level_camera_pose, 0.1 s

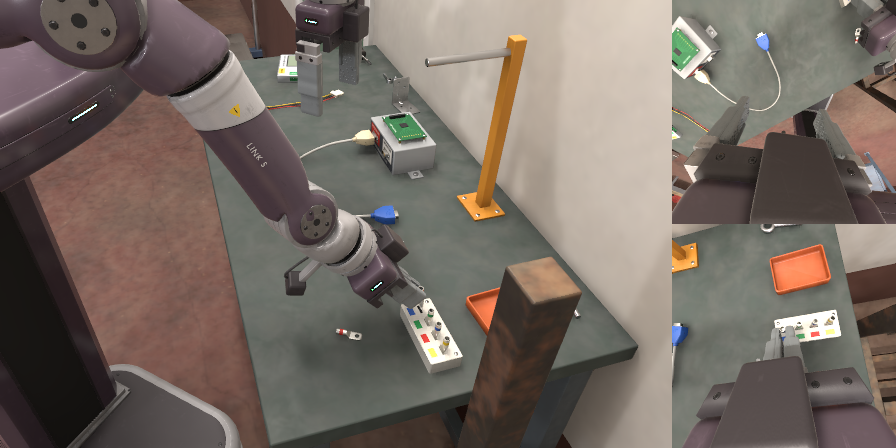R 99 546 512, 61 77 19, 29 1 -96, 7. L -6 352 706, 0 100 0, -48 0 -88, 94. Camera 606, 0 64 77, 100 0 0
R525637378561577519529501404007 L499588427500600500452500412094

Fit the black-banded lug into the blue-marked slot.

R524637378561577519529501404000 L498588427500600500452500412094
